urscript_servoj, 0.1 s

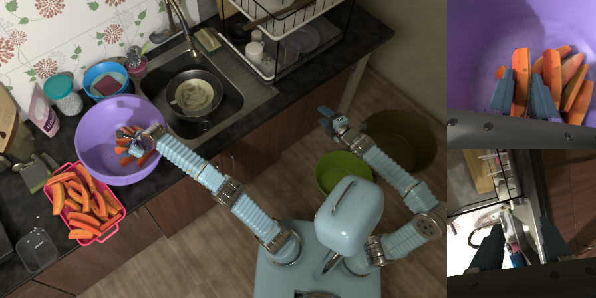R joints -107 5 -66 108 -34 15 -64, 484 70 111, 75 56 -36, -29 -20 -93, 50. L joints 51 8 -9 55 -26 61 -155, 261 805 70, 6 67 -74, 100 -10 0, 25. Torso joints 242. Camera -379 251 1370, 47 12 -88, 15 -99 -6
servoj([-1.8687, 0.0874, -1.1488, 1.8875, -0.5967, 0.2663, -1.1205]) # right
rq_move(120) # right
servoj([0.8834, 0.1350, -0.1568, 0.9597, -0.4537, 1.0619, -2.7013]) # left
rq_move(187) # left
set_torso([0.242])

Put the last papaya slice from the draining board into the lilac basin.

servoj([-1.8694, 0.0874, -1.1496, 1.8876, -0.5975, 0.2664, -1.1194]) # right
servoj([0.8949, 0.1472, -0.1640, 0.9952, -0.4470, 1.0155, -2.6944]) # left
rq_move(190) # left
